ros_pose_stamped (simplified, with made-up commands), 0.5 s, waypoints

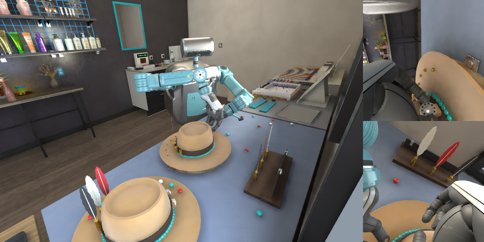R 551 -156 963, -22 6 -97, 97 14 -21, 8, tips 17 31 106, 18 63 108, 6 43 74. L 505 -150 870, 26 -71 -66, 95 31 4, 9, tips 14 -31 124, 16 -65 125, 7 -45 63. Base. Camera 1157 -609 1320, -82 37 -44, 44 90 -6
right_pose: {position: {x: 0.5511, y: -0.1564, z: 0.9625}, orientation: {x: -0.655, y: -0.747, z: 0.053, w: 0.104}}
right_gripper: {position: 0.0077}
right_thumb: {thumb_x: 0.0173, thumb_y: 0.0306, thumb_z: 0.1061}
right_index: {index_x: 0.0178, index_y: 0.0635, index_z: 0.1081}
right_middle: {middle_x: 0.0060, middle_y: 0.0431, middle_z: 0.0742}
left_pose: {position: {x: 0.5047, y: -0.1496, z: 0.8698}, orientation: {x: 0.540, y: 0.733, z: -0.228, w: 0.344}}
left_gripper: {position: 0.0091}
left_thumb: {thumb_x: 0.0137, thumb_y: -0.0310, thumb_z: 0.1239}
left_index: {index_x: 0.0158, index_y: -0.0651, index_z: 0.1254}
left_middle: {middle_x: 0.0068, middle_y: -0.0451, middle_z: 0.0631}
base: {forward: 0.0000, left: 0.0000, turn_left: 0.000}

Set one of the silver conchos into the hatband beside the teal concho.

right_pose: {position: {x: 0.5512, y: -0.1564, z: 0.9625}, orientation: {x: -0.655, y: -0.747, z: 0.053, w: 0.104}}
right_gripper: {position: 0.0079}
right_thumb: {thumb_x: 0.0172, thumb_y: 0.0305, thumb_z: 0.1060}
right_index: {index_x: 0.0178, index_y: 0.0633, index_z: 0.1080}
right_middle: {middle_x: 0.0060, middle_y: 0.0432, middle_z: 0.0745}
left_pose: {position: {x: 0.5044, y: -0.1498, z: 0.8608}, orientation: {x: 0.532, y: 0.740, z: -0.246, w: 0.329}}
left_gripper: {position: 0.0000}
left_thumb: {thumb_x: 0.0162, thumb_y: -0.0475, thumb_z: 0.1188}
left_index: {index_x: 0.0178, index_y: -0.0478, index_z: 0.1199}
left_middle: {middle_x: 0.0068, middle_y: -0.0452, middle_z: 0.0631}
